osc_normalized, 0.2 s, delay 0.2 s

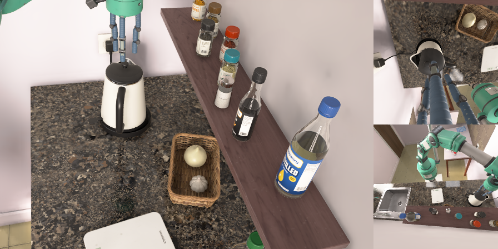R 685 610 308, 0 -1 -100, 57 -82 1, 50. Camera 400 -333 978, 36 62 -70, 91 -39 11

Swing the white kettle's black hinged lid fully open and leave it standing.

[-0.002, 0.019, -0.011, -0.002, -0.003, 0.016, 0.21]
